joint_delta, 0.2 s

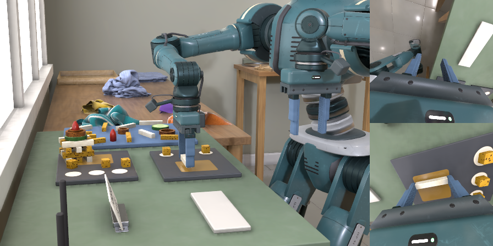R joints 81 13 -94 90 -98 83 -87, 433 12 35, -1 1 -100, -26 -96 -1, 77. L joints 111 83 -104 134 -83 93 -54, 309 316 157, 0 0 -100, 97 -25 0, 50. Torso joints 415. Base. Camera 999 1126 382, -44 -87 -20, -89 45 0

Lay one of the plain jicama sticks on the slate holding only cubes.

R494499495497494494499498 B500500500
